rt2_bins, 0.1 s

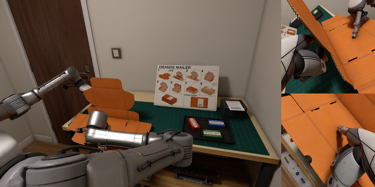R 526 -21 841, -5 -1 -100, 92 38 -5, 104, tips 6 -32 122, 30 160 99, 5 37 101, -11 34 97. L 735 156 940, 0 -8 -100, 5 100 -8, 0, tips 29 -91 94, 32 -156 104, 5 -43 69, -11 -40 64. Base. Camera -43 -444 1419, 86 30 -41, 29 -95 -7

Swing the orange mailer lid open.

0 128 128 128 128 128 128 0 128 128 128 127 129 126 128 128 128 128 128 128 115 126 130 136 127 125 255 128 128 128 126 127 127 128 128 128 128 128 128 128 128 128
